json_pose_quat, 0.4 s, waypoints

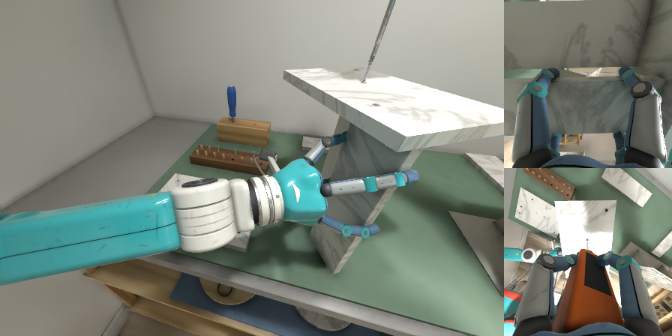R 509 -74 477, 1 1 -100, -28 -96 -1, 37, tips 0 -26 122, 24 0 122, 0 24 122, -26 0 122. L 388 -76 206, 49 -87 0, 60 34 72, 118, tips 0 63 125, 60 0 125, 0 -68 123, -65 0 124. Base. Head 14 39. Camera 159 21 386, 76 19 -62, 25 -97 0
{"right": {"position": [0.509, -0.074, 0.477], "rotation": [0.006, -0.990, 0.140, -0.003], "gripper": 0.037, "thumb": [0.000, -0.026, 0.122], "index": [0.024, 0.000, 0.122], "middle": [0.000, 0.024, 0.122], "ring": [-0.026, 0.000, 0.122]}, "left": {"position": [0.388, -0.076, 0.206], "rotation": [0.700, 0.569, 0.422, -0.089], "gripper": 0.118, "thumb": [0.000, 0.063, 0.125], "index": [0.060, 0.000, 0.125], "middle": [0.000, -0.068, 0.123], "ring": [-0.065, 0.000, 0.124]}, "base": [0.000, 0.000, 0.000], "head": [0.248, 0.672]}

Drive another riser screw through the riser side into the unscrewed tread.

{"right": {"position": [0.509, -0.074, 0.462], "gripper": 0.022, "thumb": [0.000, 0.011, 0.095], "index": [-0.022, 0.002, 0.079], "middle": [0.001, -0.022, 0.078], "ring": [0.022, 0.002, 0.078]}, "left": {"position": [0.389, -0.077, 0.205], "rotation": [0.700, 0.570, 0.422, -0.088], "gripper": 0.103, "thumb": [-0.001, 0.015, 0.120], "index": [-0.002, 0.000, 0.110], "middle": [-0.012, -0.002, 0.113], "ring": [0.011, 0.000, 0.103]}}
